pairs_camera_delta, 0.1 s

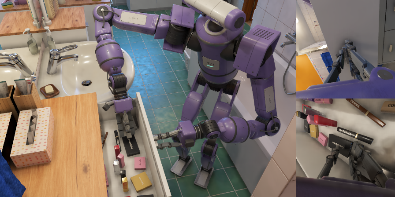R -96 161 1199, 18 98 12, -25 -7 97, 37. L 35 178 1092, -98 17 -13, 4 75 66, 10. Camera 948, 0 -75 -66

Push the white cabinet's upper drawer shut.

R: position x=-1 y=-2 z=+0 rotation rx=+0.3 ry=+0.0 rz=-0.1 grip=-3 | L: position x=+0 y=+2 z=+0 rotation rx=-0.1 ry=+0.8 rz=-1.2 grip=-10
